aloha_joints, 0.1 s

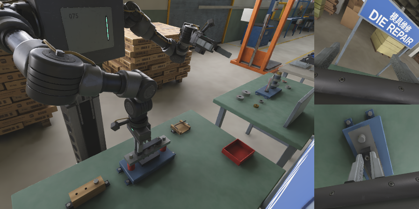R joints 84 7 -109 93 -70 -7 102, 477 -62 132, 0 0 -100, -96 29 0, 16. L joints 29 47 -5 134 -46 -38 -77, 576 273 485, 92 -39 -7, -35 -87 34, 110. Torso joints 883. Base. Camera 828 -402 670, -52 65 -55, 75 66 6
[0.504, 0.819, -0.087, 2.339, -0.799, -0.657, -1.342, 1.00, 1.468, 0.126, -1.909, 1.620, -1.225, -0.123, 1.782, 0.14, 0.883, 0.000, 0.000, 0.000]

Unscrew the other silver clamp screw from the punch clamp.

[0.501, 0.819, -0.086, 2.339, -0.798, -0.658, -1.345, 1.00, 1.452, 0.130, -1.881, 1.610, -1.249, -0.129, 2.349, 0.14, 0.884, 0.000, 0.000, 0.000]
